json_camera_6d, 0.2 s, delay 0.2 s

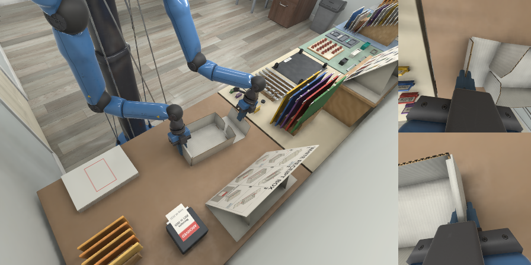R -80 91 1028, 11 78 62, -84 40 -36, 14. L 220 -78 1119, -21 64 74, -82 30 -49, 3. Base. Camera 914, 7 -58 -81
{"right": {"position": [-0.080, 0.091, 1.028], "rotation": [0.525, 0.481, -0.702, -0.843, 0.403, -0.355], "gripper": 0.014}, "left": {"position": [0.220, -0.078, 1.119], "rotation": [0.533, 0.710, -0.461, -0.821, 0.301, -0.485], "gripper": 0.003}, "base": [0.000, 0.000, 0.000]}

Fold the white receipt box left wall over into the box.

{"right": {"position": [-0.082, 0.099, 1.037], "rotation": [0.523, 0.463, -0.715, -0.844, 0.400, -0.359], "gripper": 0.010}, "left": {"position": [0.213, -0.072, 1.120], "rotation": [0.526, 0.711, -0.466, -0.840, 0.349, -0.415], "gripper": 0.000}, "base": [0.000, 0.000, 0.000]}
